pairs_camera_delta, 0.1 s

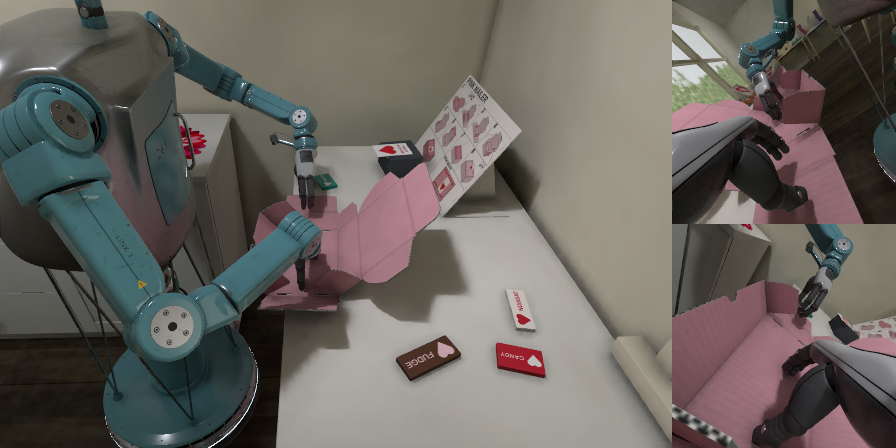R -69 106 968, -1 78 62, 16 -61 77, 85, tips 16 -3 124, 21 97 125, 4 98 125. L -90 -69 1157, -4 89 45, -23 -45 87, 52, tips 15 -14 124, 21 -81 125, 4 -80 125. Base. Camera 1446, 2 -79 -61

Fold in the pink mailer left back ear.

R: position x=-2 y=+8 z=+4 rotation rx=-0.6 ry=-0.7 rz=+0.2 grip=+1 thumb thumb_x=-3 thumb_y=+1 thumb_z=+0 index index_x=+0 index_y=-1 index_z=+0 middle middle_x=+0 middle_y=+5 middle_z=+0 | L: position x=+39 y=-22 z=+24 rotation rx=-1.2 ry=-5.4 rz=+2.0 grip=+1 thumb thumb_x=+0 thumb_y=+0 thumb_z=+0 index index_x=+0 index_y=+0 index_z=+0 middle middle_x=+0 middle_y=+0 middle_z=+0 | base forward=+0 left=+0 turn_left=+0.0
